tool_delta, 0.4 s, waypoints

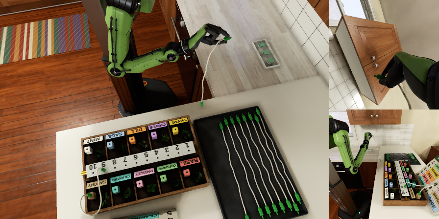R 222 646 617, 95 3 -31, 15 -92 37, 1, tips 15 36 124, 16 58 126, 7 45 63, -10 43 56. Base. Camera 1934, -2 90 43, 100 2 0

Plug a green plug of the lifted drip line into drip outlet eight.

R525442451508509494499t502518493i503483493m500500500r500499500 B500500500
